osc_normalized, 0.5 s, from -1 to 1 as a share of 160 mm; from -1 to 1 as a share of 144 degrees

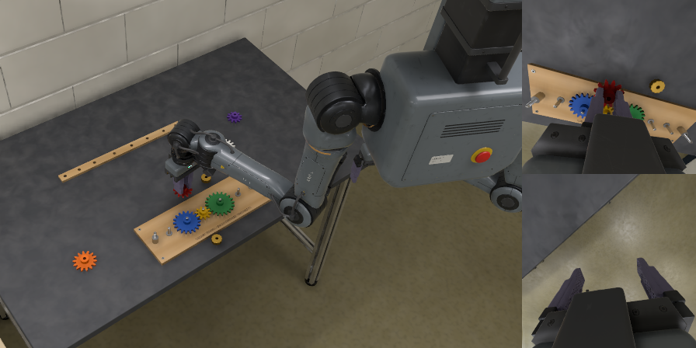R 242 -38 939, 0 0 -100, 0 -100 0, 94. L 300 512 915, 0 0 -100, 54 -84 0, 21. Base. Camera -843 716 2342, 61 -23 -76, -23 -97 11

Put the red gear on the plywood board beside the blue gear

[0.000, 0.000, 0.000, 0.000, 0.000, 0.000, -1.00, -0.562, 0.276, 0.017, 0.000, -0.003, 0.008, 1.00, 0.000, 0.000, 0.000]
